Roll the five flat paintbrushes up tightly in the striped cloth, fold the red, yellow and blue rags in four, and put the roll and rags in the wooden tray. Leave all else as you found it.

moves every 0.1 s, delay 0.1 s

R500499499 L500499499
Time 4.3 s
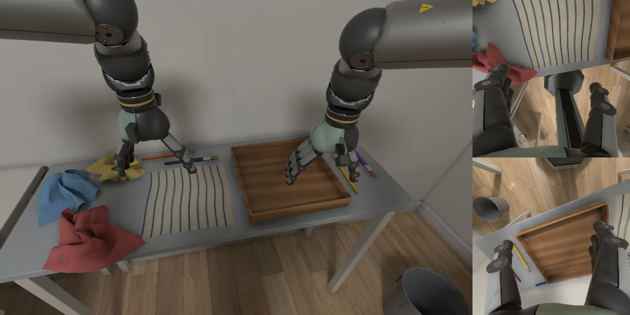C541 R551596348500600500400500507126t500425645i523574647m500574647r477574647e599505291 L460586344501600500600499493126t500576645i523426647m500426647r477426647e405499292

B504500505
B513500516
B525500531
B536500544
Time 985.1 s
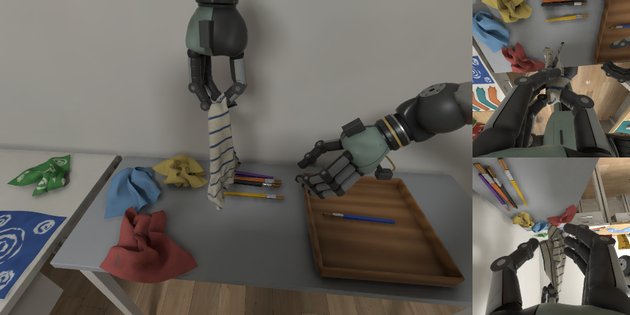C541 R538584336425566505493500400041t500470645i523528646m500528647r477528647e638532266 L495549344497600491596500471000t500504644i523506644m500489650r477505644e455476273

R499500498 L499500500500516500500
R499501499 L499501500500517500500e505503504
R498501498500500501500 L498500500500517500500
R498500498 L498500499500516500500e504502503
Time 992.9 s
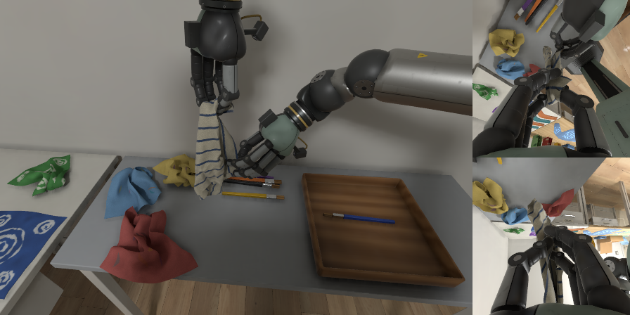C541 R503586343427564477529500404000t500495645i523498644m500509649r477494644e609527298 L495550344493600495559500419000t500504644i523506644m500489650r477505644e458476272

hold
hold
hold
hold
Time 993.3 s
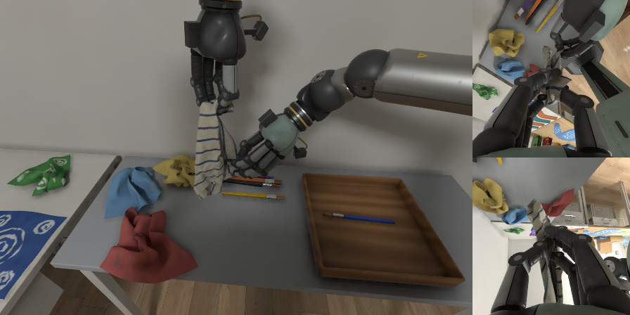C541 R503586343427564477529500404000t500495645i523498644m500510649r477494644e609527298 L495550344493600495559500419000t500504644i523506644m500489650r477504644e458476272

hold
hold
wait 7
R501498500501499499500 L498500497501501499500
R504495500 L497500495502502497500
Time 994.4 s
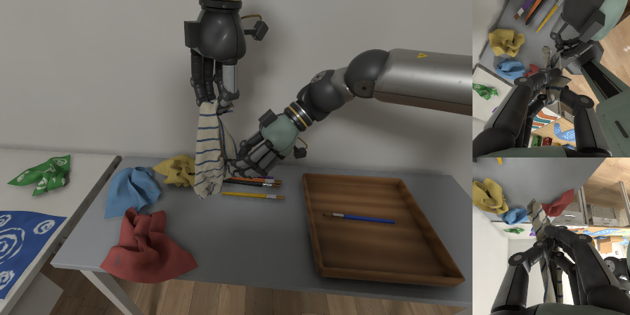C541 R503586343427564477529500404000t500495645i523498644m500510649r477494644e609527298 L495550344493600495559500419000t500504644i523506644m500489650r477504644e458476272

R508492500501499497500 L496500491504502494500e469498503
R512489501502498495500 L495501488505502491500e454500505
R514485502502497494500 L493502485506503489500e444503504
R515484503502497494500 L492502484507504488500e440507503
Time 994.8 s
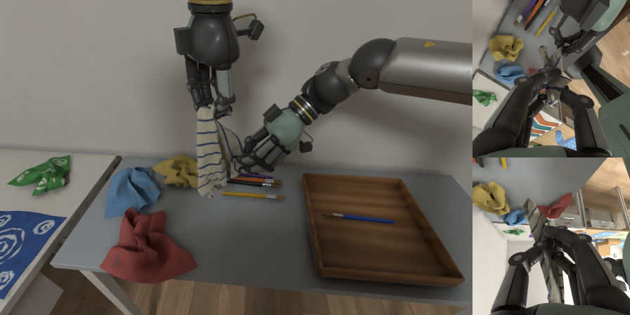C541 R507583344430568477532500405000t500495645i523498644m500510649r477494644e609523296 L494550341501600500556500417000t500504644i523506644m500489650r477505644e444475272

R516483503503497493500 L493501485508504488500e440512504
R515481502503496492500 L494502486508504488500e444517505
R513479502503497490500 L494502489506504490500e455518505
R511477503504497488500 L494502491504504492500e466516504
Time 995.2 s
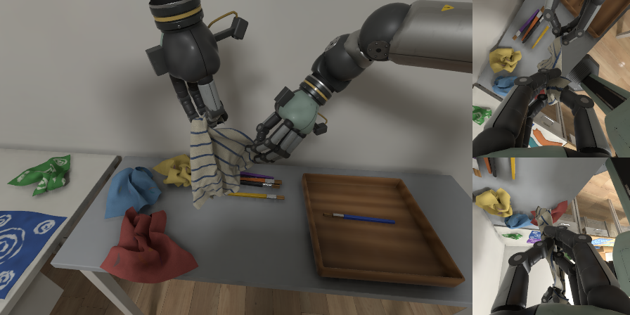C541 R514576345439575477536501407000t500495645i523498644m500510649r477494644e606514293 L492551336519598512552500414000t500504644i523506644m500489650r477504644e419479272

R509475502505497487500 L496502493503503494500m500517493e474514504
R508473502506498486500 L496502494502503494500e477514504
R508473502506498486500 L496503495502503495500e479514505
R507473502506498486500 L496503496503503495500e480515505
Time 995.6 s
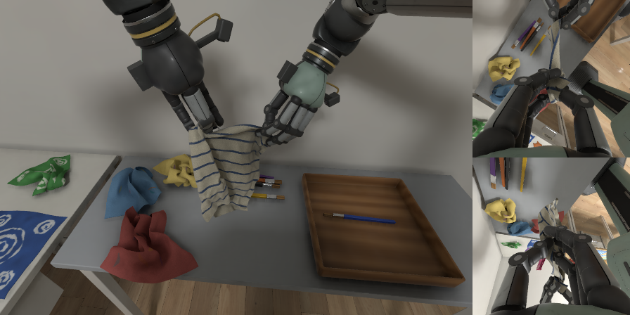C541 R519566347454587481540501408000t500495645i523498644m500510649r477494644e595499288 L490552333530594516547500412000t500504644i523506644m500489650r477504644e406486273

R506475502506498487500 L496503497502503495500e482515505
R505479501505498489500 L496501498502503496500e485513504
R504485501503499492500 L498501498502502497500e489511505
R503491500502499495500
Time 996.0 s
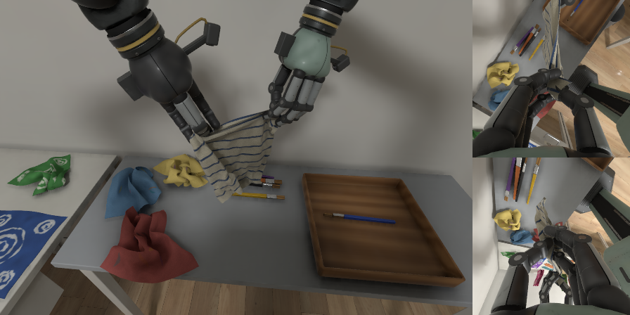C541 R522556348472595488543501410000t500495645i523498644m500510649r477495645e580487281 L488553333537591518543500410000t500504644i523506644m500489650r477505644e398492275

R503496500
L501500498
hold
hold
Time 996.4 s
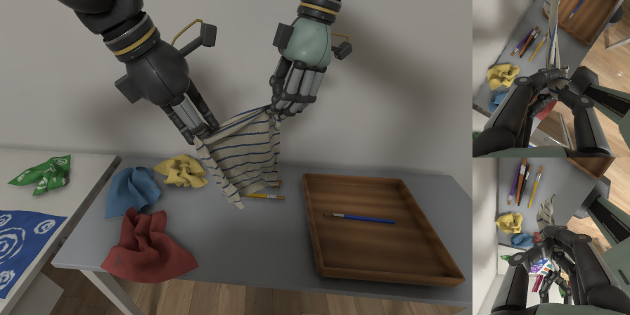C541 R523554349477597489544501410000t500495645i523498644m500510649r477495645e576485280 L488554332538591518543500410000t500504644i523506644m500489650r477505644e396493275

hold
hold
hold
hold
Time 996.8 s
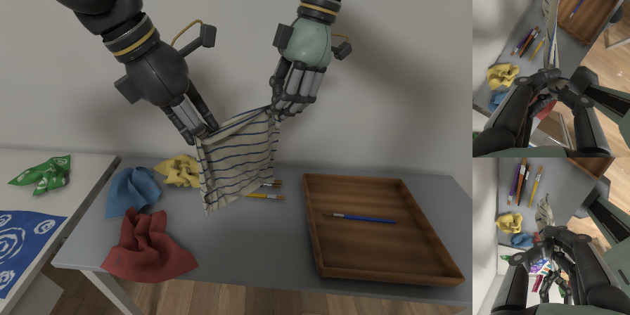C541 R523554349477597489544501410000t500495645i523498644m500510649r477495645e576485280 L488554332538591518543500410000t500504644i523506644m500489650r477505644e396493275

hold
hold
hold
hold
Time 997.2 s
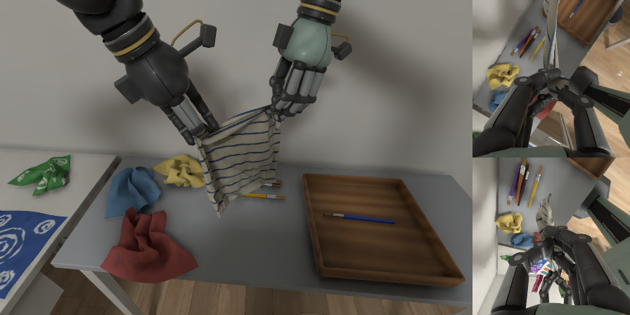C541 R523554349477597489544501410000t500495645i523498644m500510649r477495645e576485280 L488554332538591518543500410000t500504644i523506644m500489650r477505644e396493275

hold
hold
hold
hold
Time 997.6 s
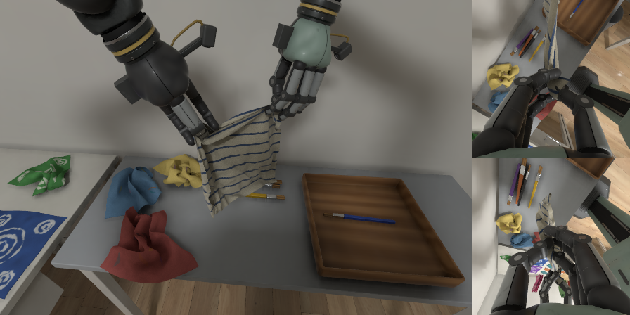C541 R523554349477597489544501410000t500495645i523498644m500510649r477495645e576485280 L488554332538591518543500410000t500504644i523506644m500489650r477505644e396493275

hold
hold
hold
hold
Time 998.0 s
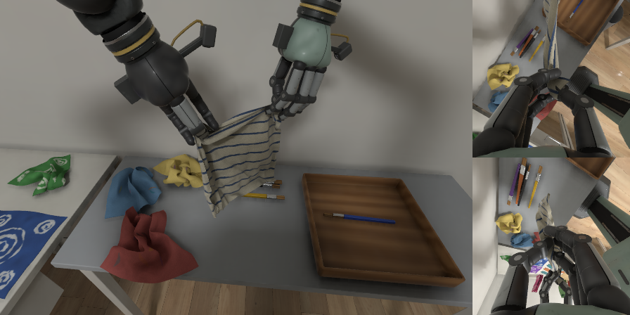C541 R523554349477597489544501410000t500495645i523498644m500510649r477495645e576485280 L488554332538591518543500410000t500504644i523506644m500489650r477505644e396493275

hold
hold
hold
hold
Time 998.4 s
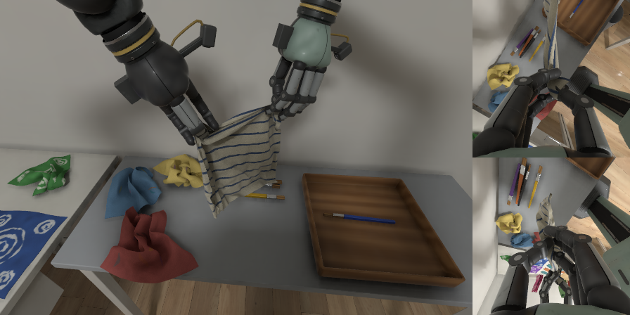C541 R523554349477597489544501410000t500495645i523498644m500510649r477495645e576485280 L488554332538591518543500410000t500504644i523506644m500489650r477505644e396493275

hold
hold
hold
hold
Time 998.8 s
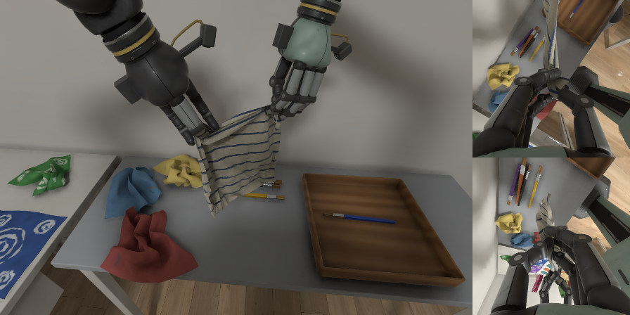C541 R523554349477597489544501410000t500495645i523498644m500510649r477495645e576485280 L488554332538591518543500410000t500504644i523506644m500489650r477505644e396493275

hold
hold
hold
hold
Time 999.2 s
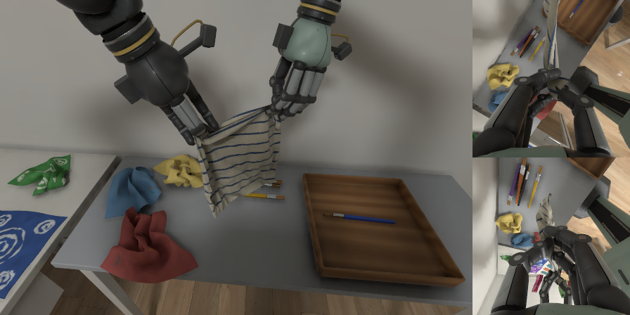C541 R523554349477597489544501410000t500495645i523498644m500510649r477495645e576485280 L488554332538591518543500410000t500504644i523506644m500489650r477505644e396493275

hold
R502499499500499500500 L503500498500499500500
R503501499500497500500 L505501496499497501500
R505503499501494501500 L509503493499495501500
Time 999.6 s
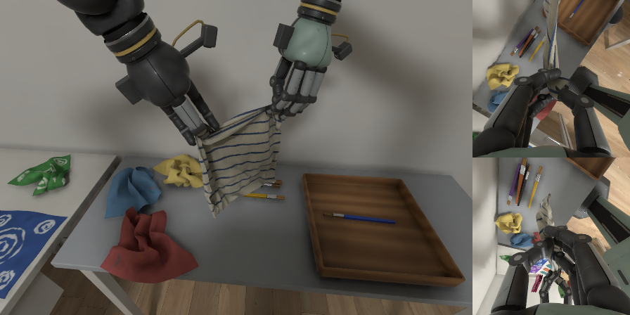C541 R523554349477597489545501411000t500495645i523498644m500510649r477495645e576485280 L488554332538591518544500410000t500504644i523506644m500489650r477505644e396493275

R506504500501492501500 L514505491499492502500
R508505500501490501500 L518507490498489503500
R509506501501488501500 L519508489498488503500
R509507501502487501500 L520509488498488503500
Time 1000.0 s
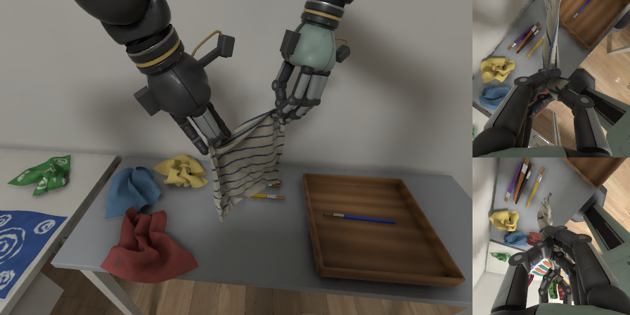C541 R526556349477597487556502417000t500495645i523498644m500510649r477495644e576485280 L494557329532592521556499417000t500504644i523506644m500489650r477505644e402490277

R508506500502488501500 L519508488498488503500
R508506500501488502500 L519508488498487503500
R509506500501488502500 L520508488498487503500
R509507500502488501500e500504506 L520508488498487503500
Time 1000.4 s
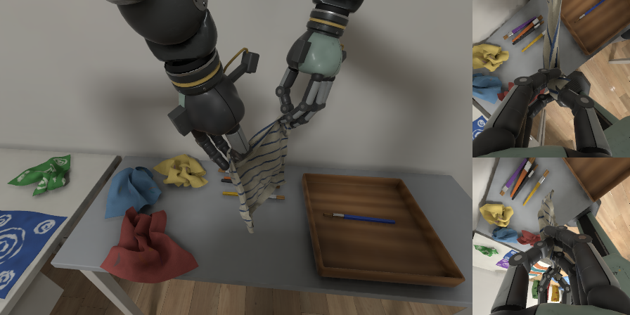C541 R529559350478596485571505429000t500496645i523498644m500510649r477495644e576485280 L503561324524594523570499429000t500504644i523506644m500489650r477505644e412486280

R508506499502488501500e499505507 L520508489498488502500
R507506499502487501500e499504506 L520508490497488502500
R507505498502488500500e498503504 L520508490497488502500
R507506498502488499500m500485494e497503504 L521508490497487502500
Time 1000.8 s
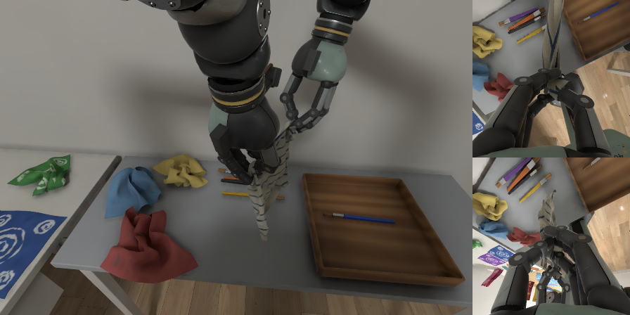C541 R532562350480597483583508444000t500496645i523498644m500510649r477495644e576487282 L511565320516596522583499444000t500504644i523506644m500489650r477505644e425483283

R507506497502488499500e497502504 L521507490497487502500
R507506497502488500500e499502503 L522507491497488501500
R507505497503488500500e500502503 L522508491497488501500
R507505496503487499500e500502503 L522508491496488501500
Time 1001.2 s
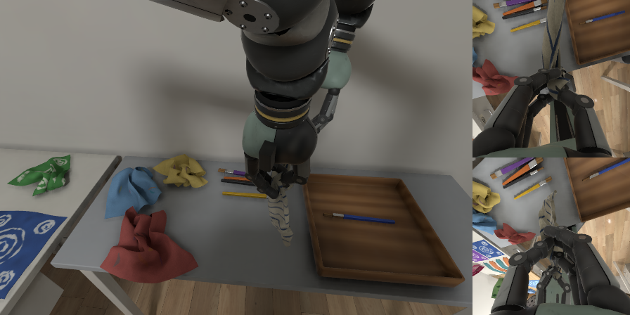C541 R536565350483597483591509460000t500496645i523498644m500510649r477495644e576487283 L521568316510598520592499460000t500504644i523506644m500489650r477505644e439482286

R506505496502487499500e499502503 L522507491497488501500
R505506496502488499500e500503503 L521507491497488501500
R506505496502488499500e502503503 L521507491497488501500
R505504496502489500500e503503503 L520507492497489501500
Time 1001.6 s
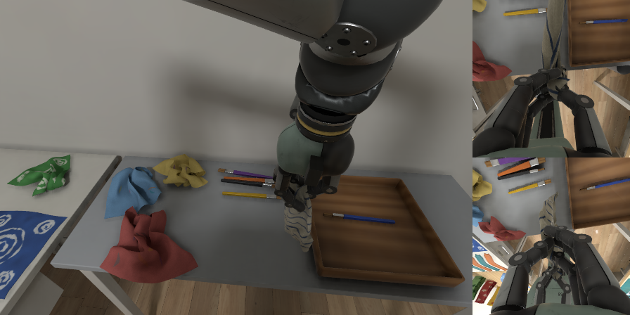C541 R538568349488598484597509479000t500496645i523498644m500510649r477495644e577488283 L530572313504599516598499478000t500504644i523506644m500489650r477505644e452483288

R504504496502491500500e503503503 L517506493498490501500
R503503497502493499500e501503503 L511504495498493500500
R501501498501496499500 L506502496499496500500
R500500499500498500500
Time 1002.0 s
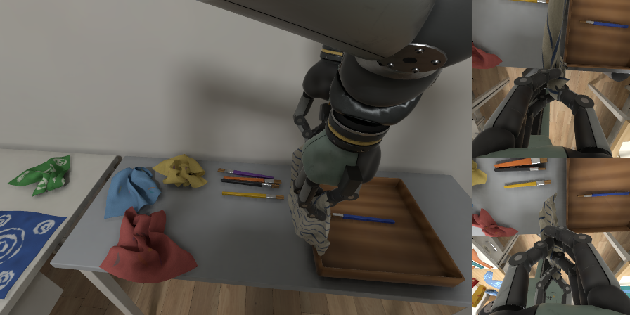C541 R540570348490598485599509491000t500496645i523498644m500510649r477495644e579488283 L537574311501599512600500491000t500504644i523506644m500489650r477505644e461486289

R499499499
L500499499
hold
hold
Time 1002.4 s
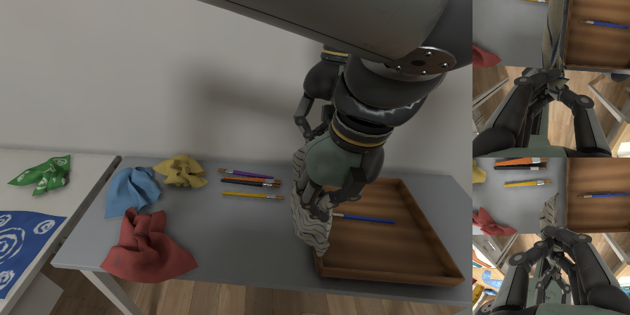C541 R541570348490598485599509493000t500496645i523498644m500510649r477495644e579489283 L538575310501599512600500491000t500504644i523506644m500489650r477505644e463486289

hold
hold
hold
hold
